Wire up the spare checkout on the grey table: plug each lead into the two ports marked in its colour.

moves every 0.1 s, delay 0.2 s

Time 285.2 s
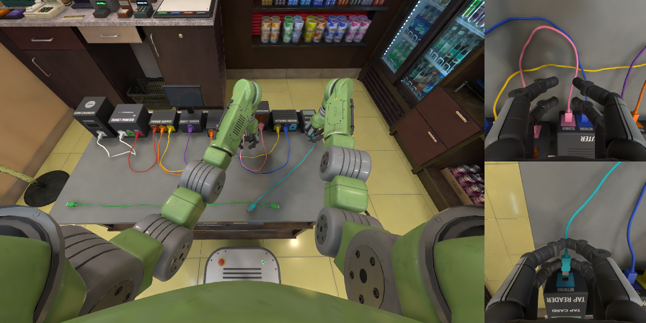C558 R583661380500600501400500499000t519496647i518506647m482513646r482488645e564599304 L503654366500600498400500499021t518518647i518482647m482481646r482519647e473607297 E500558

hold
R499498498
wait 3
R500499501499498500500
R501499503499495500500
R501499505499495500500
R500499505499497500500e502497510
R499498505
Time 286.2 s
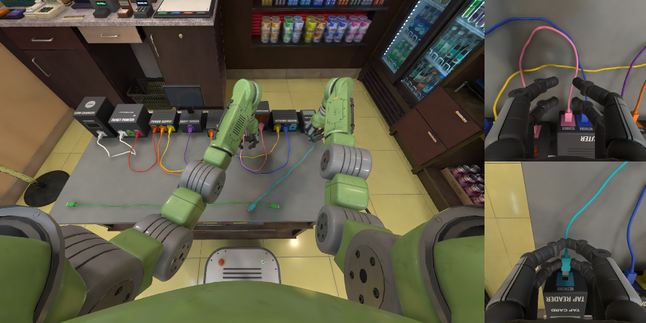C558 R583661380500600500400500496000t519496647i518506647m482513646r482488645e564597305 L503654366500600498400500499021t518518647i518482647m482481646r482519647e473607297 E500558

R499498504
R499498504
R499499503
R499499503
R499498503
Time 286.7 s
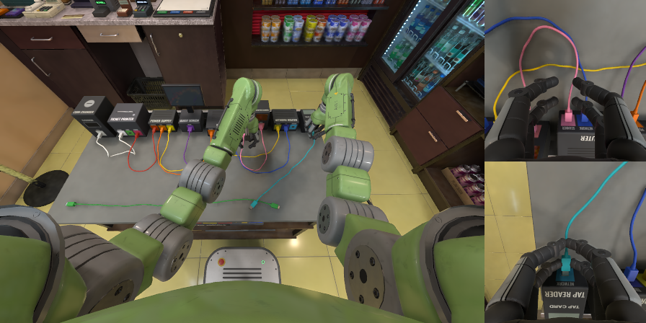C558 R583659383500600499400499493000t519496647i518506647m482513646r482488645e565595309 L503653366500600498400500499021t518518647i518482647m482481646r482519647e473606297 E500558

R499498504
R499497505
R499497505
R499496506
R499497506
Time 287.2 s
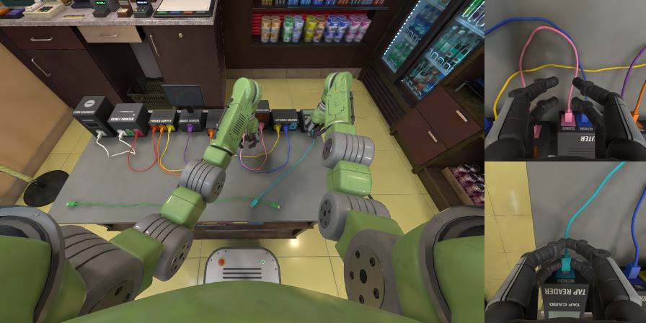C558 R583660386499600498400499493000t519496647i518506647m482513646r482488645e565593311 L503653366500600498400500499021t518518647i518482647m482481646r482519647e473606297 E500558

R499497506
R499496506
R499495507
R499495508
hold
